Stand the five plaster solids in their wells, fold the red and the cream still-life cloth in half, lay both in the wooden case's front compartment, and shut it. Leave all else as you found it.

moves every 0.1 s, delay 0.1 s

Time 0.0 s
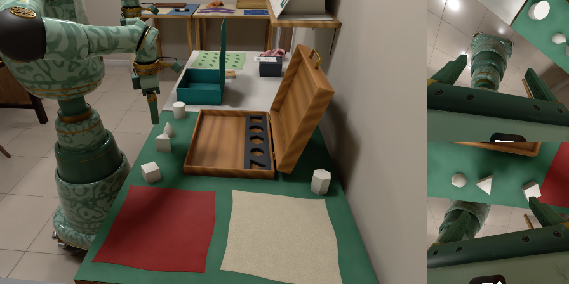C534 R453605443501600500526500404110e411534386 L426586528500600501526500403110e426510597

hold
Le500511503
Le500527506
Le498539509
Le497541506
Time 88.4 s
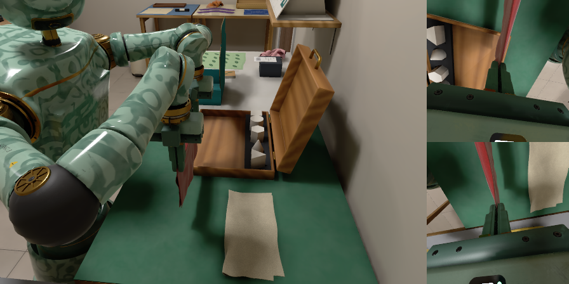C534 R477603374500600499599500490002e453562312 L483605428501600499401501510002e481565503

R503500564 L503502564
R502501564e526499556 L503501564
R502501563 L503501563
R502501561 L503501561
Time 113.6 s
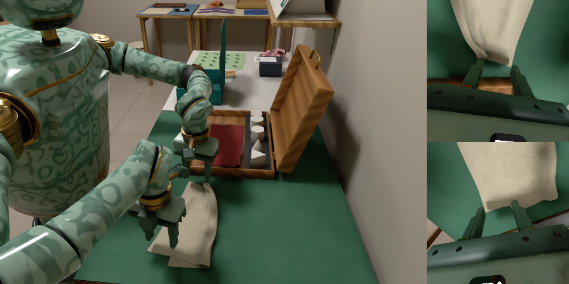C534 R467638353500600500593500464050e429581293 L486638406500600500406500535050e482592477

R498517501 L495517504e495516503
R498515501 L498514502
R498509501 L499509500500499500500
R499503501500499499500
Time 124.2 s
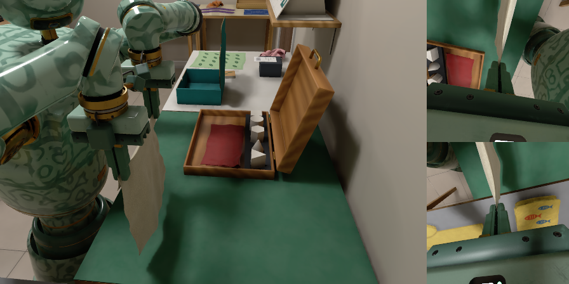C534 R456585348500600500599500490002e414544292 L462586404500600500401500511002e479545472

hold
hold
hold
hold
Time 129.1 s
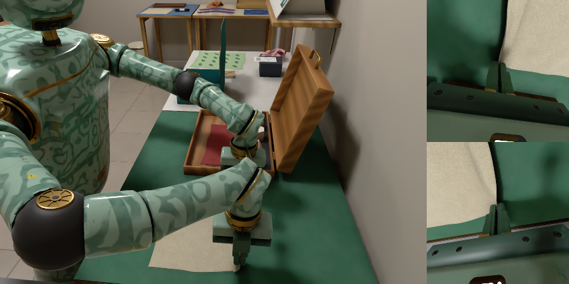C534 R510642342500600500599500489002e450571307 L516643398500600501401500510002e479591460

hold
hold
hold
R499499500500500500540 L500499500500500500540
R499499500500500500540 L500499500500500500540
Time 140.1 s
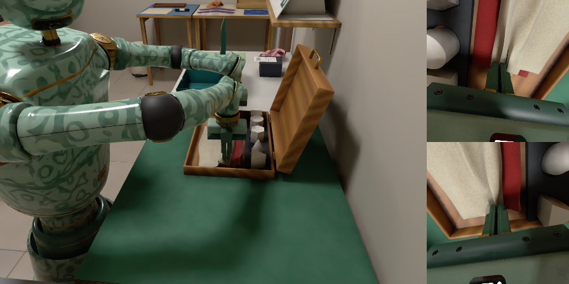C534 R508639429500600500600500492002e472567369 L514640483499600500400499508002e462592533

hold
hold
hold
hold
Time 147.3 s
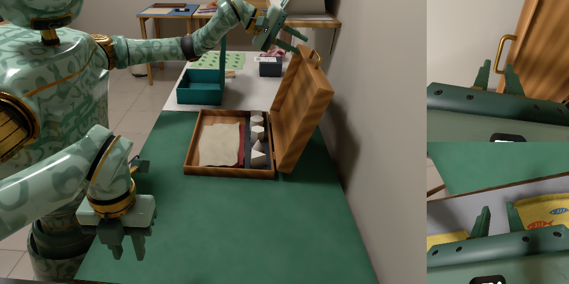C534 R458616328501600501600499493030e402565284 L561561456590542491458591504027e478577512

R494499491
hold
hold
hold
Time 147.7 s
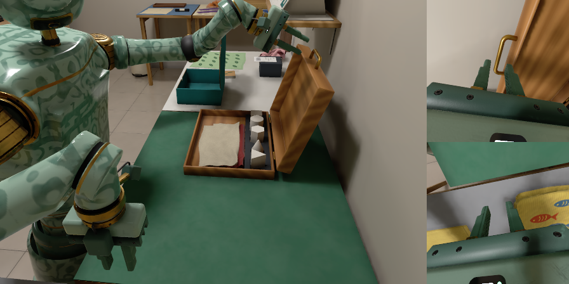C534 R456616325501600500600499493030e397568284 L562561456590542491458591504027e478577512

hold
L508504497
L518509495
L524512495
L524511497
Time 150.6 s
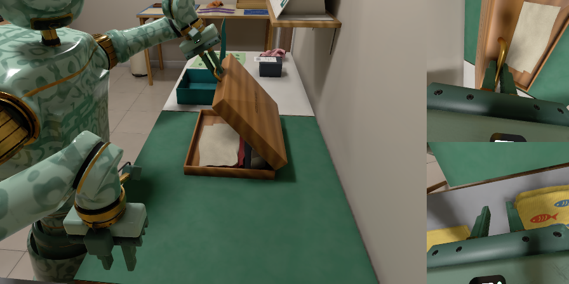C534 R456616325500600500600500493030e397568284 L499585462547588495412547509009e466561531

L455554506502501518500e495522508
L461556505502501518500
L468555504503501516500
L473553504503501515500
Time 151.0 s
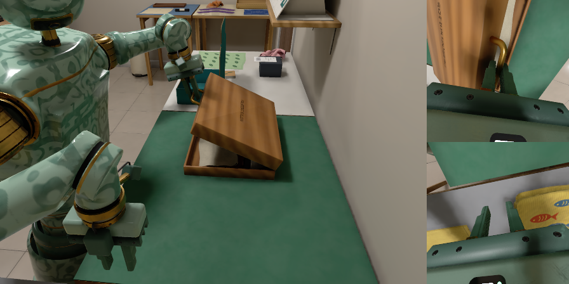C534 R456616325501600500600499493030e397568284 L481607464525597497404525509010e463569536

R500500500 L480547503502501513500
L485540503502501511500
L490532502502501508500
L492524502501501506500
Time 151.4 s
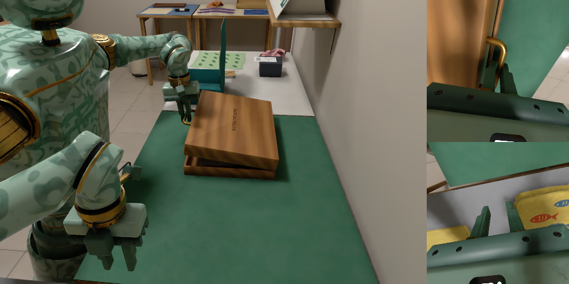C534 R456616325500600500600500493030e397568284 L474626465508600499401508510010e462580537

L495517501501501505500
L496512501501501504500
L497507501
L497505501501501502500
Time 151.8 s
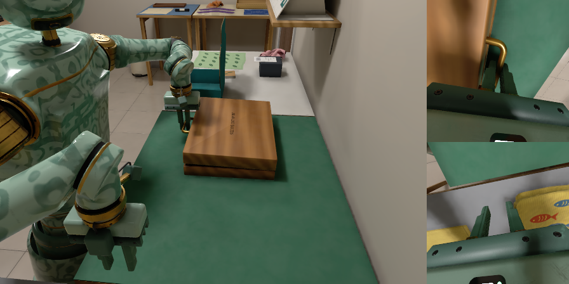C534 R456616325500600500600500493030e397568284 L473633465503600499401503510010e461585537

L497505501
L497505501501501502500
L497504501
L498504501
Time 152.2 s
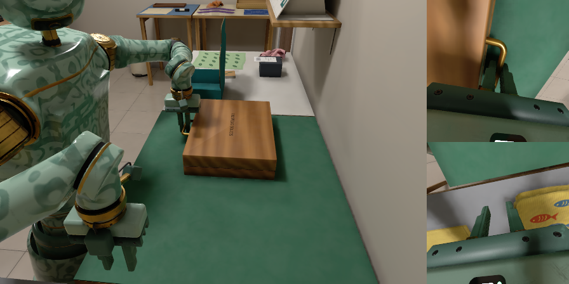C534 R456616325500600500600500493030e397568284 L472636465501600500400501510010e461586537

L498504501
L497505501
hold
L497506501
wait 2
L500500500500500500500
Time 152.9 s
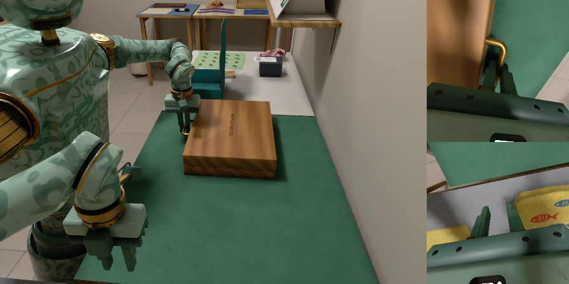C534 R456616324500600500600500493030e397568284 L473636465501600500400501510010e461587537

hold
hold
hold
L500499500500500500500
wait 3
L500500500500500500513
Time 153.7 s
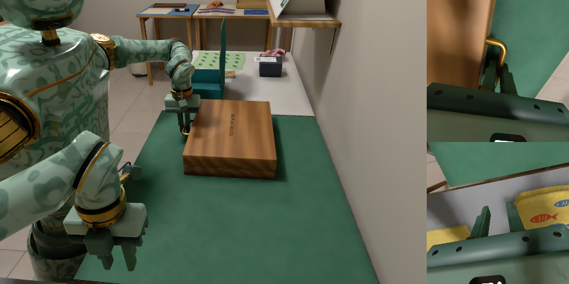C534 R456616325500600500600500493030e397568284 L473636465501600500400501509010e461587536

hold
hold
L499499500
L499497500
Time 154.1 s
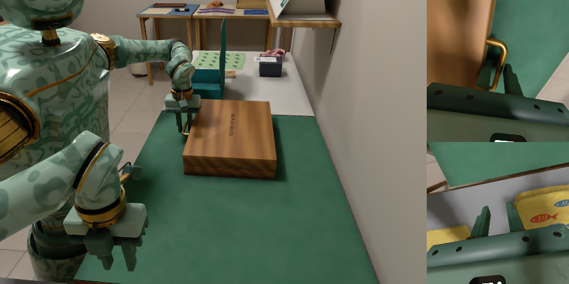C534 R456616325500600500600500493030e397568284 L473636465501600500400501509023e461587536

L497491501500501501500
L496482501
L497472501
L499467502
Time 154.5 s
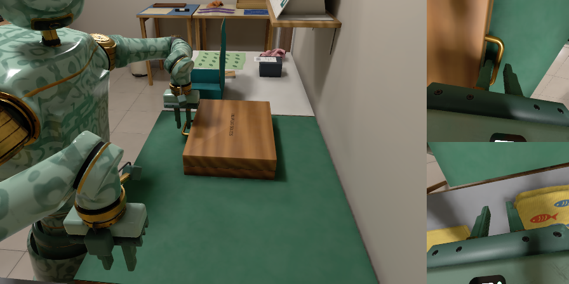C534 R456616325500600500600500493030e397568284 L472630466500600500401500510023e461584537

L502467507
L506471514
L513481526
L518491534
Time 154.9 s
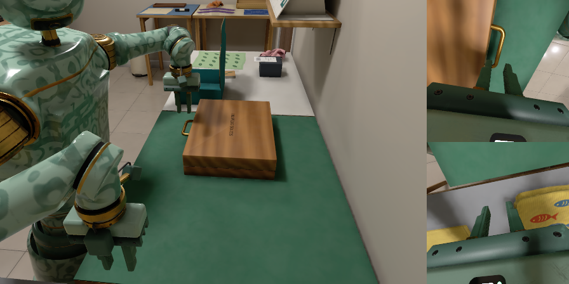C534 R456616325500600500600500493030e397568284 L473617470501600500401501510023e460575539

L516496530
L511498521
L505499511
hold
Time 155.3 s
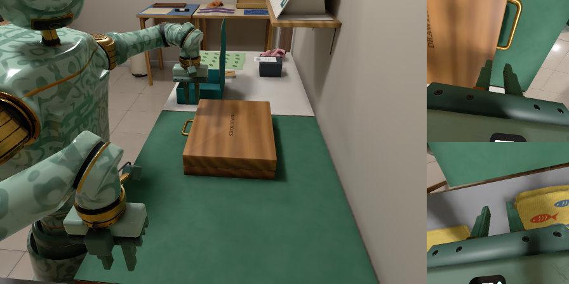C534 R456616325500600500600500493030e397568284 L479616481500600500401500510023e451574546

hold
hold
hold
hold
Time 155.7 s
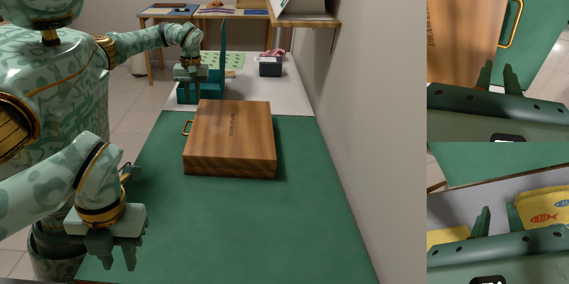C534 R456616325500600500600500493030e397568284 L479616481500600500401500510023e451574547

hold
hold
hold
hold
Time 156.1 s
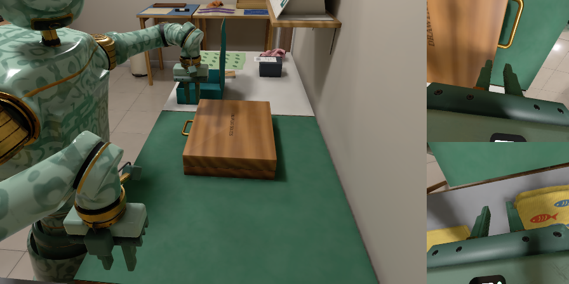C534 R456616325500600500600500493030e397568284 L479616481500600500401500510023e451574546

done
